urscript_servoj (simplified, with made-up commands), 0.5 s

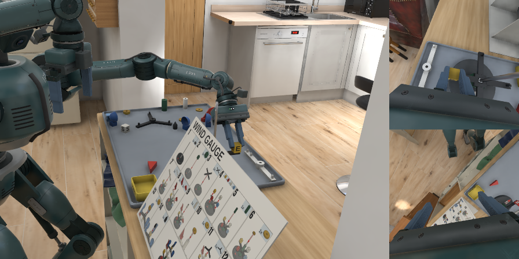R joints 153 35 -119 93 -41 101 -130, 377 -177 1140, 0 0 -100, 0 100 0, 110. L joints 99 25 -105 42 -46 57 -49, 712 166 925, 39 -55 -74, -82 -58 0, 23. Torso joints 269. Base. Camera 863 -897 1450, -24 88 -41, 96 28 4
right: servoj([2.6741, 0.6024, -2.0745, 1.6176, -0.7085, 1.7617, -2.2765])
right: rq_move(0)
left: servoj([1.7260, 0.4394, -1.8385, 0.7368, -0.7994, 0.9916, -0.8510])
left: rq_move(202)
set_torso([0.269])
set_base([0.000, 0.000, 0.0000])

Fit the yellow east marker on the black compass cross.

left: servoj([1.7265, 0.4396, -1.8388, 0.7408, -0.8010, 0.9894, -0.8476])
left: rq_move(172)
set_base([0.000, 0.000, -0.0002])
